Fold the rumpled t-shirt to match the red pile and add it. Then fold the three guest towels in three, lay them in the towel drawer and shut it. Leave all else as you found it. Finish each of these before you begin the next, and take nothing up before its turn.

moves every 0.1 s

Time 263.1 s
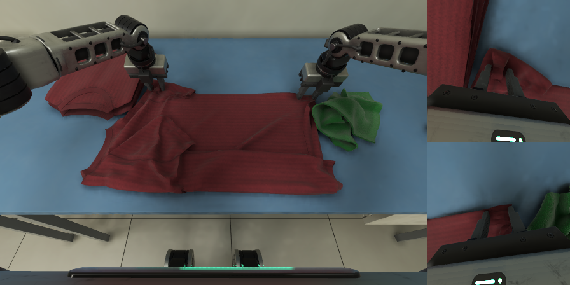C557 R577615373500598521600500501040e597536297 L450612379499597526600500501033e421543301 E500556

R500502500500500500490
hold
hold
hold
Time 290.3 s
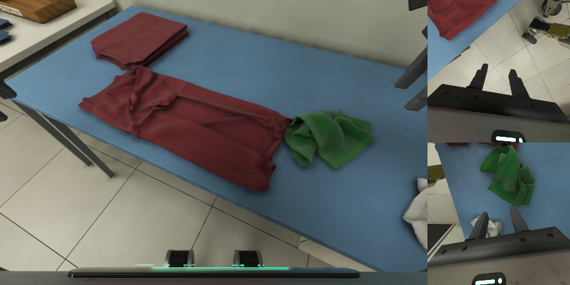C557 R586562317500600500518500598046e626533262 L412562307500600500533500406046e373525247 E500556

R490506512500503500500 L536504511500483500500
R490505511500503500500e495498512 L536504510500482500500
R490505511500502500500e496497510 L536504511500482500500
R490504512501502500500 L536504511500483500500
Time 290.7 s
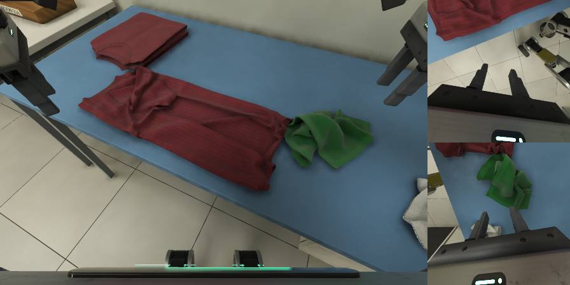C557 R581565322500600500522500598046e624533268 L428564312499600500557500418046e377524261 E500556

R490505512500503500500 L535503511500483499500
R490505512500503500500e494496512 L535503511500482499500
R490505512500502500500 L536504511500482500500e519495529
R490504512501502501500 L536504511501483500500e521494528
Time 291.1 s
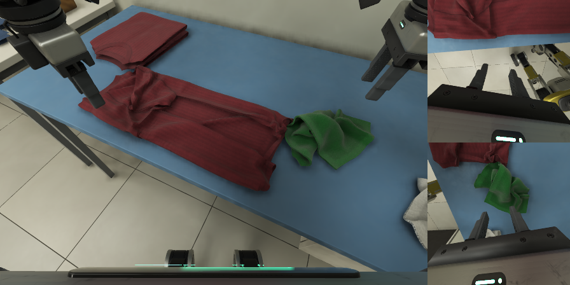C557 R577566327500600500526500597046e621532274 L444565317500600499577500436046e385522275 E500556

R490505511500503501500 L536503511501483500500
R490505511500503500500 L535504511500483500500
R490505512500502500500 L535504512500483499500
R490505512500503500500 L536504511500482499500
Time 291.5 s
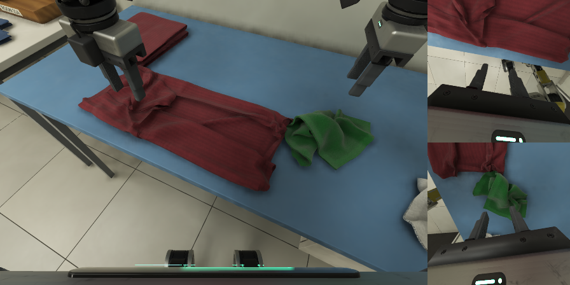C557 R572569333500600499530501595046e617534279 L460567323500600500591500458046e396521287 E500556

R490505511501503500500 L536504510500482500500
R490505512501502500500 L536503511501483500500
R490505511500502500500 L535504509501483500500
R490507508500502500500 L531508500501483500500
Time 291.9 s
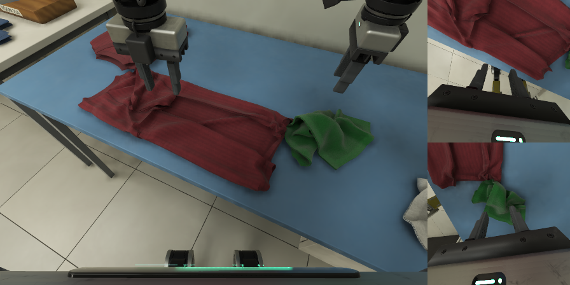C557 R568571337500600500534500594046e613535284 L476569327500600500599500484046e409521297 E500556

R491509505500502500500 L527511491502483501500
R491510503 L525512486503484501500
R492510504500501500500 L525512486503484501500
R492510504 L525512486502483501500e521499508
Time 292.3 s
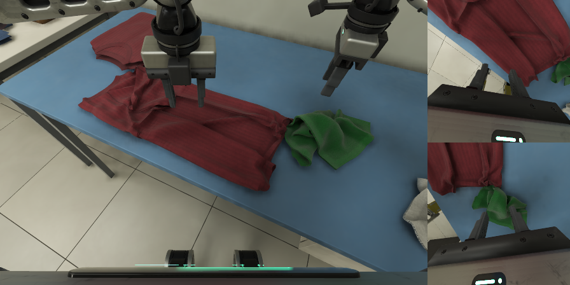C557 R564576339500600500536500593046e610537286 L487574321497600503599503510046e418522301 E500556

R491510504501501500500 L526512486502483500500
R491510503501502500500 L526511486503483501500
R491509503 L526512486503484501500
R492509504500501500500 L525512486503484501500
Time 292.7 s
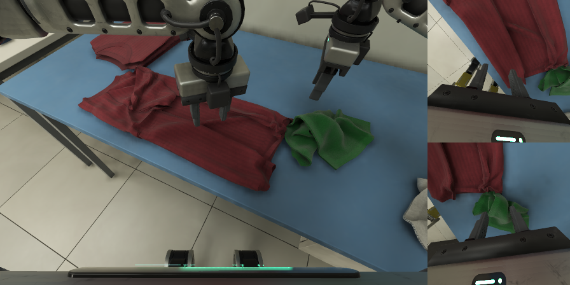C557 R560579340500600500537500593046e608539288 L498579316495600506595503532046e429522305 E500556

R492510504500501500500 L525512486502483501500
R491510504500501500500 L526512486502483500500
R491510504500501500500 L525512486502483500500
R492510504500502500500 L525512486502483501500
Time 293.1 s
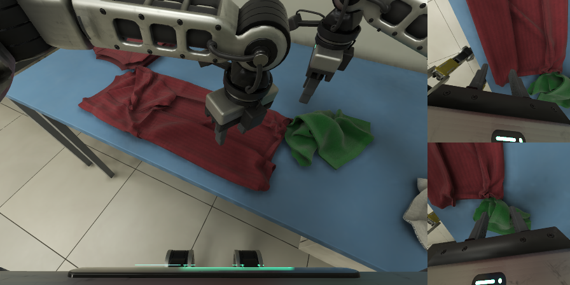C557 R556585342500600500539500592046e605541290 L511585309491599508581503558046e442524307 E500556

R491510504 L525512486503484501500
R491510504500501500500 L526512485503484501500
R491510503500501500500 L525512485502483501500
R492510503500501500500 L525512486502483501500
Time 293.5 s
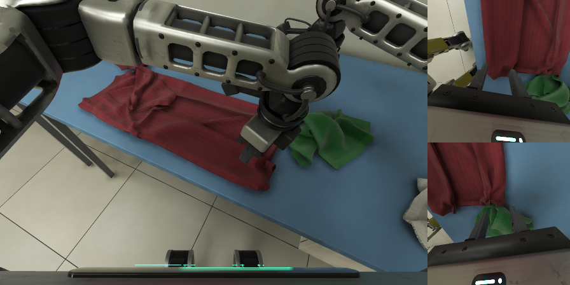C557 R552589344500600500541500591046e602543292 L522591303487599509563501577046e456527307 E500556

R493511503500501500500 L524513487503484501500
R495516502 L516517491502489501500
R498522501 L508522496501495501500
R500525501 L505525498501497501500
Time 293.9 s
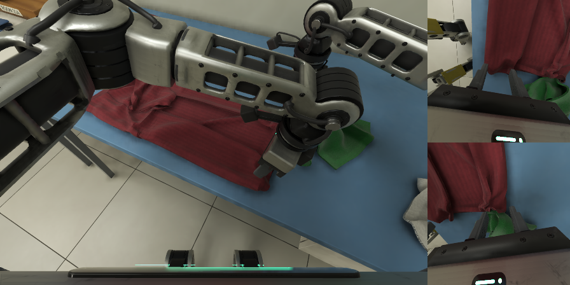C557 R550597345500600500542500591046e600546293 L528599300483598509552501586046e467532304 E500556

R500523500 L504523498501497501500
R500514500 L502514498501498501500
L501504499
hold
hold
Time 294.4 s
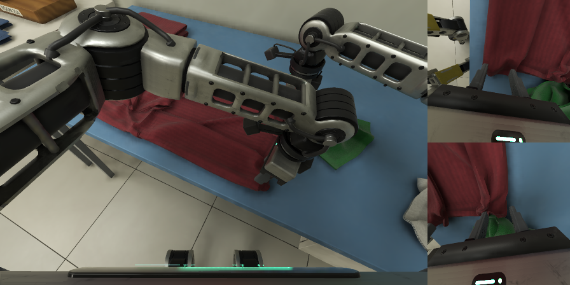C557 R550602345500600500542500591046e600548292 L529604299482598510549500587046e469535303 E500556

hold
hold
L500500501
hold
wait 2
